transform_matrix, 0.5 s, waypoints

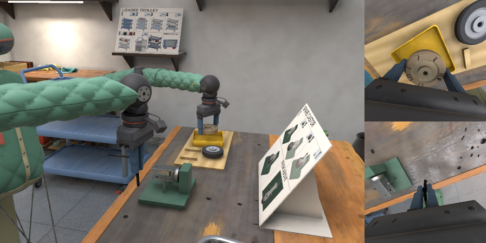R 729 9 175, 1 0 -100, 10 -99 0, 12. L 647 651 72, 0 0 -100, -32 -95 0, 89. Camera 1207 -605 557, -46 83 -31, 87 49 1
right matrix: 0.995 0.102 0.006 0.729 0.102 -0.995 -0.002 0.009 0.005 0.003 -1.000 0.175; gripper: 0.012
left matrix: 0.949 -0.317 0.002 0.647 -0.317 -0.949 0.001 0.651 0.002 -0.002 -1.000 0.072; gripper: 0.089

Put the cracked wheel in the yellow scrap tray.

right matrix: 0.993 0.114 0.000 0.729 0.114 -0.993 0.004 0.009 0.001 -0.004 -1.000 0.175; gripper: 0.000
left matrix: 0.949 -0.317 0.002 0.649 -0.317 -0.949 0.001 0.651 0.002 -0.002 -1.000 0.044; gripper: 0.080
